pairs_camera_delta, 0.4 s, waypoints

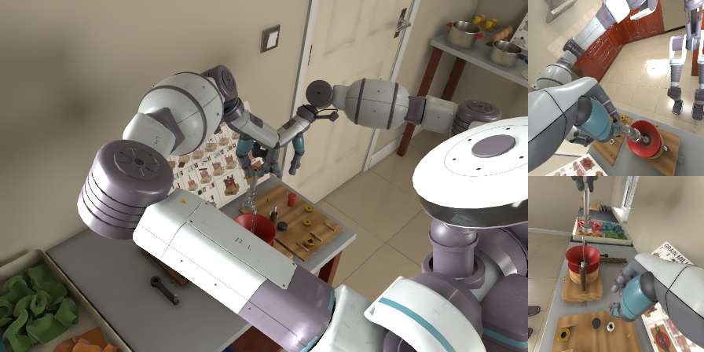R 65 -17 1556, -1 91 41, -94 13 -30, 24, tips 21 36 153, 30 80 155, 6 80 154. L -21 -16 1275, -11 75 66, -99 -1 -15, 0, tips 21 -44 153, 24 -71 155, 9 -56 79. Base. Camera 1992, 11 -75 -65

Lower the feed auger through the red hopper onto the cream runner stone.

R: position x=-1 y=-1 z=+0 rotation rx=+0.0 ry=+0.3 rz=-0.3 thumb thumb_x=+0 thumb_y=+0 thumb_z=+0 middle middle_x=+0 middle_y=+1 middle_z=+0 | L: position x=+11 y=+17 z=+16 rotation rx=-0.3 ry=+2.4 rz=+1.6 thumb thumb_x=+7 thumb_y=-28 thumb_z=-11 index index_x=+5 index_y=+27 index_z=-12 middle middle_x=+0 middle_y=+0 middle_z=+0 | base forward=+0 left=+0 turn_left=+0.0
